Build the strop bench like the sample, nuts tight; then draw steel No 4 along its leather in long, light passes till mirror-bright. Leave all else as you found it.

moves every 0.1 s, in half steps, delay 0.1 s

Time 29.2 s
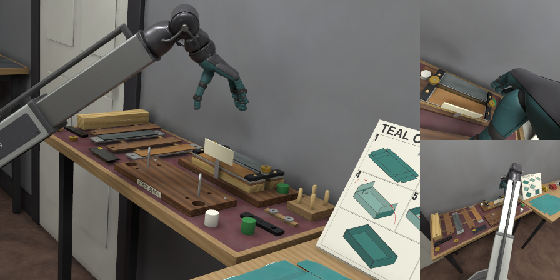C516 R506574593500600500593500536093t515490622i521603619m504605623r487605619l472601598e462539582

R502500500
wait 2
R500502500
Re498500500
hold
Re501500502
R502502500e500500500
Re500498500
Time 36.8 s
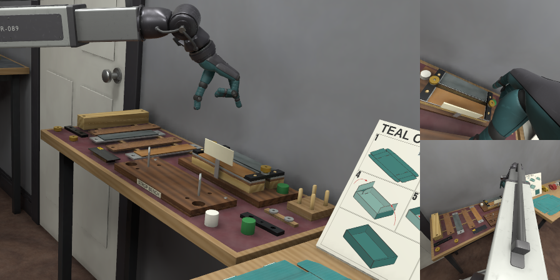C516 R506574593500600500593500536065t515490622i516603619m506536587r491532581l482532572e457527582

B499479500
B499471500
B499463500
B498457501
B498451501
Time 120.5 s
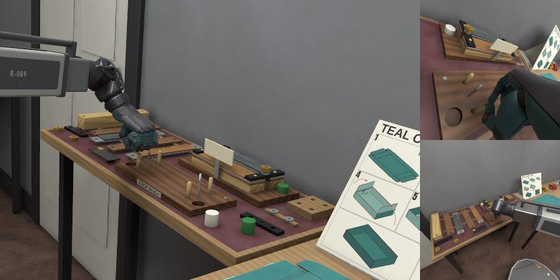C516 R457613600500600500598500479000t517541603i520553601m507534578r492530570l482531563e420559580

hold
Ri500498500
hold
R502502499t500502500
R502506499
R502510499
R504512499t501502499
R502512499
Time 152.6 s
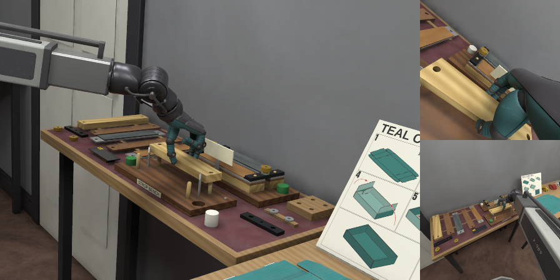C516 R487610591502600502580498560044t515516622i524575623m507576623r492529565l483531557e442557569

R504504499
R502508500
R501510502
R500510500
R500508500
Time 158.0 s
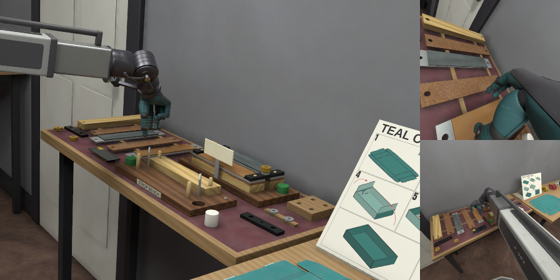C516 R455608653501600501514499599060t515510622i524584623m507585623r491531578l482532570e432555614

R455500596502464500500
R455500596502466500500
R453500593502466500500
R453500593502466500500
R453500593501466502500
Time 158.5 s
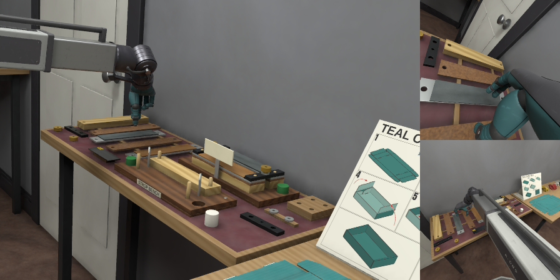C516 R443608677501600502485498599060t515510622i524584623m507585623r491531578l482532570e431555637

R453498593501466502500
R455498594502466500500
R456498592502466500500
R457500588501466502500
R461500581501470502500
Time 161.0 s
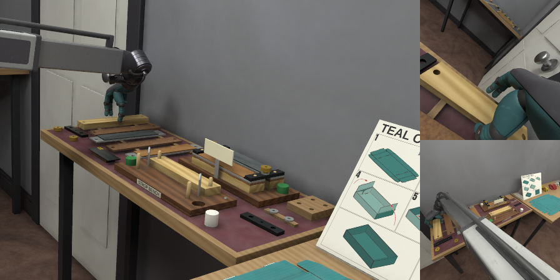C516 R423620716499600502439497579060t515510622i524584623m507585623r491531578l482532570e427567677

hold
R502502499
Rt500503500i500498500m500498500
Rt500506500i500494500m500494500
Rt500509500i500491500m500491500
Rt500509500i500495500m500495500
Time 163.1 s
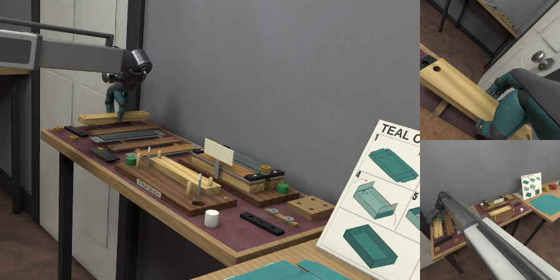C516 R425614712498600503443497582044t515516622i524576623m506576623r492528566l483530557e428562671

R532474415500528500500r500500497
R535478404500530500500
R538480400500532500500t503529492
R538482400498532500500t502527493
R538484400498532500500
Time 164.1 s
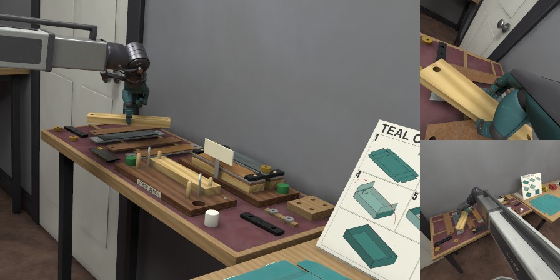C516 R444604660500600504499496600044t515516622i524576623m507576623r492528564l483531556e427553618

R538484400500532500500
R538482400500532500500
R538482400498532500500
R538482400498532501500
R538484400498534501500
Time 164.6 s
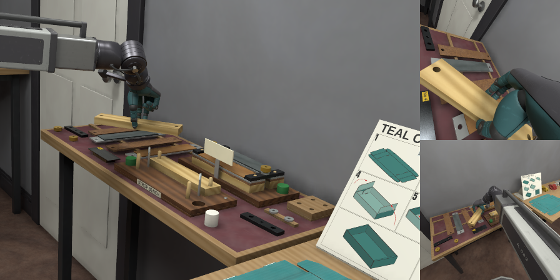C516 R454599633500600503529497596044t515516622i524575623m506576623r492528564l483531556e426549595

R540484401498534500500
R540484401498532500500
R540482401500532500500
R538484400498534500500
R538492400498534500500
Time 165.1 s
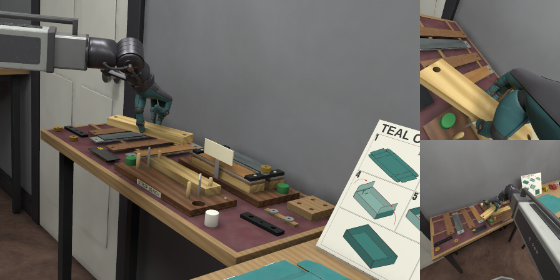C516 R464595606501600503557497582044t514516622i524575623m506576623r492528564l483531556e426545575

R539498403498532500500
R538510407498530500500
R534522414498528500500
R527538435498522500500
R517548459498514500500
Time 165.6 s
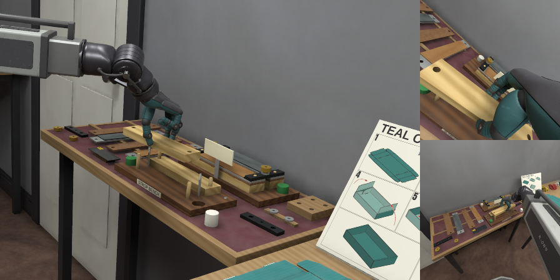C516 R472599583502600503577497564044t514516622i524575623m506576623r492528564l483531556e428549560

R509544480498508500500
R506532493
R502518500
hold
hold
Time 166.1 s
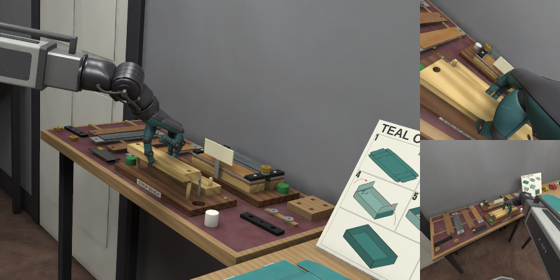C516 R473607580502600502579497561044t514516622i524575623m506576623r492528564l483531556e428554559

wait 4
R501500502
hold
hold
hold
R502502500
R506506501500500502500t503527493i498486498
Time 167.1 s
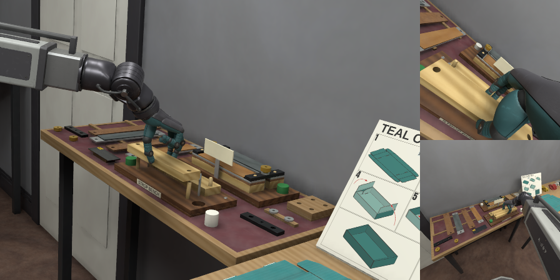C516 R473607581502600502579497561044t514516622i524575623m506576623r492528564l483531556e428555559

R508508502499502504500
R506508500
R504508499
R502508500
R501506502t503528492
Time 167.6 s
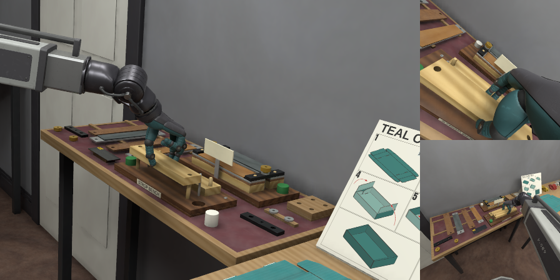C516 R475609581501600501580499561044t515516622i524576623m506576623r492528564l483531556e430556560

R500504502
R498502501
R498502500
R500504498
R503504497
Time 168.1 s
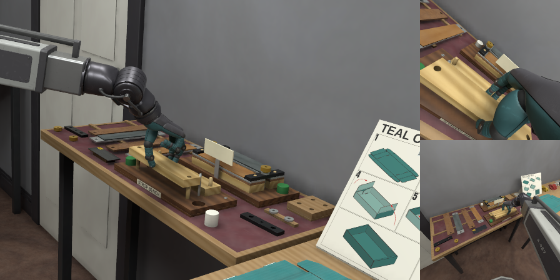C516 R474610581501600501580499561044t515516622i524576623m506576623r492528564l483531556e429557560

R503504497
R502506499
R502508500
R500508502
R498510501
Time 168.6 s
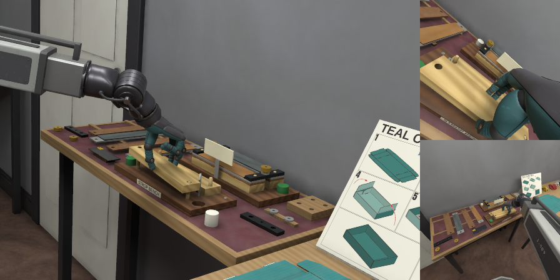C516 R474611581501600501580499561044t515516622i524576623m506576623r492528564l483531556e430558560

R498512500
R498510500
R500508500
R500510500t502527493
R500510500
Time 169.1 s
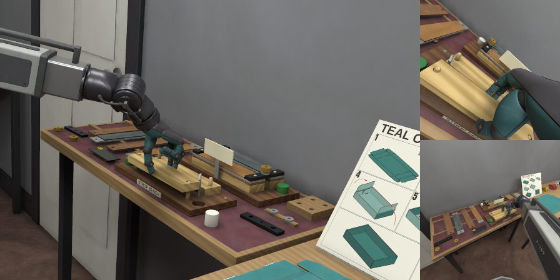C516 R474614581501600501580499561044t515517622i524576623m506576623r492528564l483531556e429560560

R502510500
R502510500
R500510500
R500508498
R500508498
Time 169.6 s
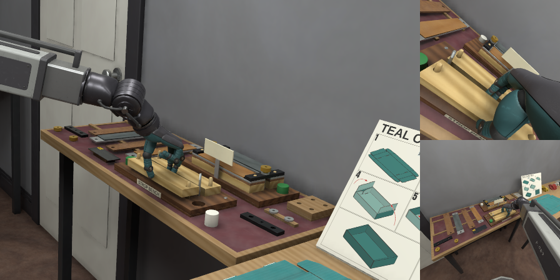C516 R474617581501600501580499561044t514517622i524576623m506576623r492528564l483531556e429563560

R500510500
R500510500
R502508500
hold
hold
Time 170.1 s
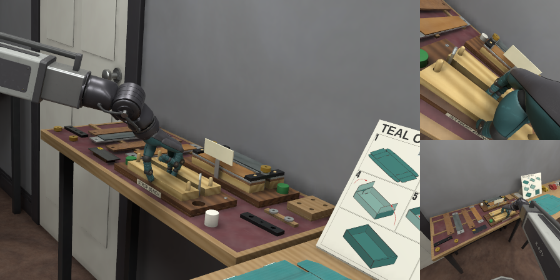C516 R474619581501600501580498561046t514515622i524576623m506576623r492528565l483531556e429564560

Rt502518496i499491499m500491498
Rt500504500i500498500m500498500r500500499
Rt500499500i500501500m500501500r500500501
Rr499500500
Rt500500499i500501500m500501500r500500499
Rt500499500i500501500m500501500r500500499
Rt500496500i500504500m500504500
Ri500505500m500504500r500500503l500500505
Rt501499500i500503500m500504500r500501506
R500500498t501502500l500501510
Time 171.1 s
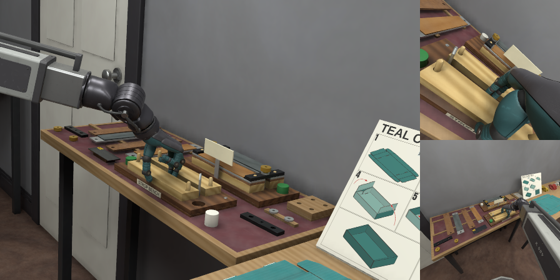C516 R474619581501600501580499561055t514511622i524582623m506580623r492529568l483531560e429564560

R500496498m500504500r499503506l500500505
R502490500r499502505
R501484502l500500502
R502480500r500501503l500501502
R502480500m500499500l500501502
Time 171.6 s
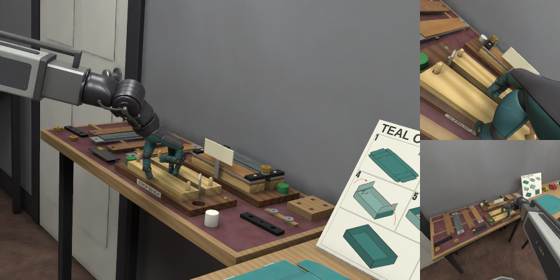C516 R474616581501600501580499561055t515513622i524582623m506584623r491531576l482531566e429562560

Rm500498500r500500502l500501502
Rl500501504
hold
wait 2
Rt500497501i499505500m500494498
Rt500489501i496512498m499478491
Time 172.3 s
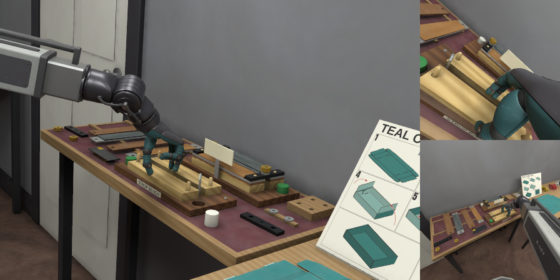C516 R474614581501600501580499561054t515513622i524583623m506580623r491531578l482532570e429561560

Rt500482501i494518497m499463478
Rt500481499i494516495m500465470
Ri495510497m501477474
hold
Rm501496493
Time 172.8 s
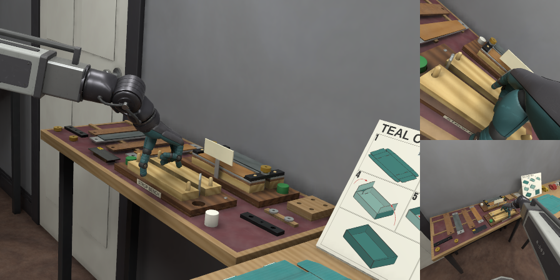C516 R474614581501600501580499561064t515491622i516602619m506539591r491531578l482532570e429561560

Rt500499500
R500500500t500503500i500498501
R499498506500506500500t500505500i500496501
R497496512500514500500t500505500i500496501
R499496518500522500500t500505500i500497501
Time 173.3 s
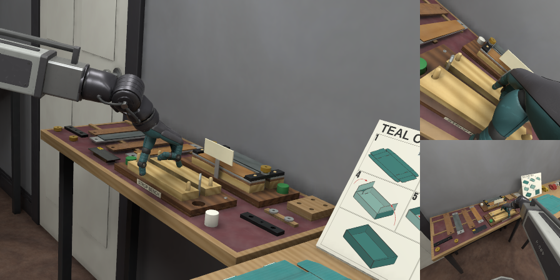C516 R473614582501600501582499557058t515495622i515599620m507536587r491531578l482532570e428560562

R504496526500528502500t500505500
R510496534500532502500t500505500i500496501
R513496536500536500500t500505500i500497501
R511494536500538500500t500505500i500497501
R504492534500538500500t500504499i500496501
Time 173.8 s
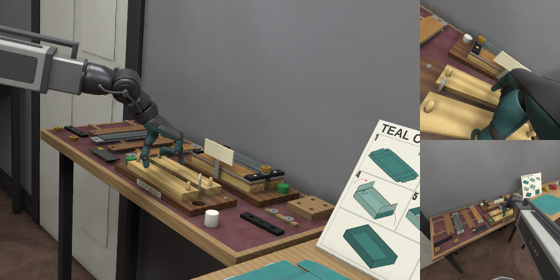C516 R475613591500600501596500529049t515502622i515595621m507536587r491531578l482532570e425559575

R488494530500538500500t500504498
R473494526500538500500t500503496i500496500
R457494524500538500500i500495496
R449494522500538500500t500503494i500494493
R446496519500536502500t500503495i500495492
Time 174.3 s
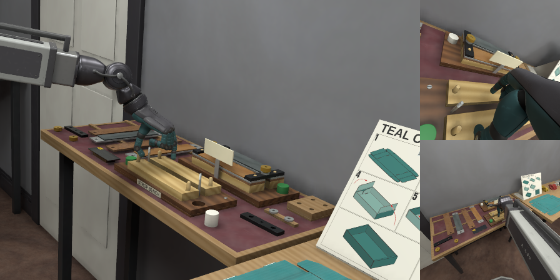C516 R466611598501600500600499494039t515507617i515587619m507536587r491531578l482532570e415557588

R450498518500534502500t500504494i500496493
R461500515500528502500t500506492i500496493
R474506514500522500500t500506494i500496493
R487512511500516500500t501506495i501496493
R494514507500510502500t501505497i501496496
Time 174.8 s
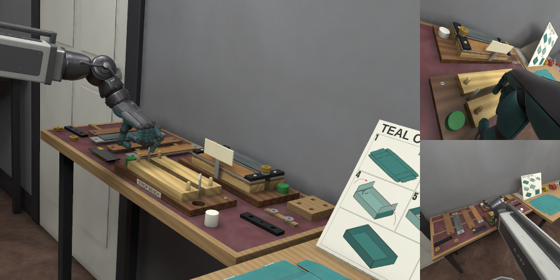C516 R457612602501600500595499470027t516516607i516580607m507536587r491531578l482532570e407558596

R497508503500506502500t501505497i501495498
Rt501504498i501496500
Rt501504498i501495500
Rt500505499i500495500
Rt500505499i500495500
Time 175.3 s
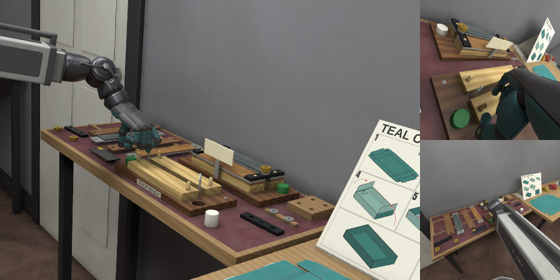C516 R456613602500600500595500468016t517523604i517573605m507536587r491531578l482532570e406558597

Rt500504500i500495500
Ri501495500
Ri501495500
Rt501502500i501495499
Rt500503500i500495499
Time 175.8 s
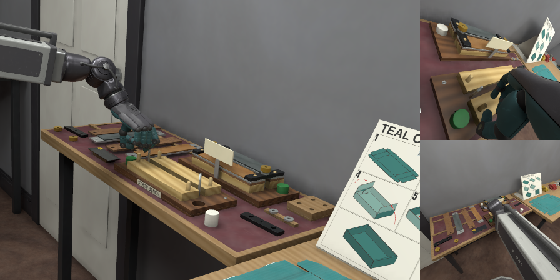C516 R456613602500600500595500468008t517528604i518565605m507536587r491531578l482532570e407558597

Rt500503500i500495499
Rt500503500i501495500
Rt500503500i501496499
Rt500503500i501495499
Rt500504500i500495499
